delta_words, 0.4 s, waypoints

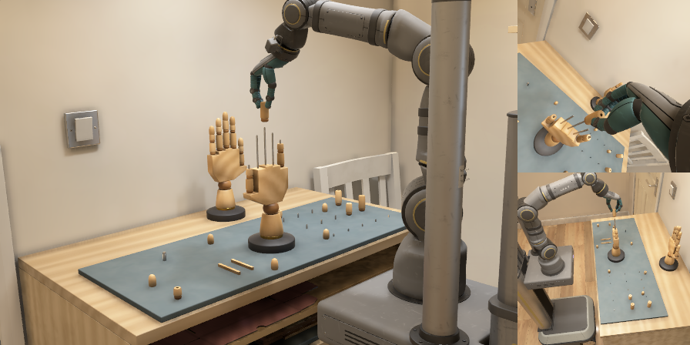R 8 128 1314, -1 100 0, -65 -1 76, 10, tips 13 27 104, 21 49 106, 5 51 105. Base. Camera 474, -1 21 98, 100 3 0

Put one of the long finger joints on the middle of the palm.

R left 1 down 41 away 1 tipnear 1 close 10t501510497i498494498m500495498 B500500500
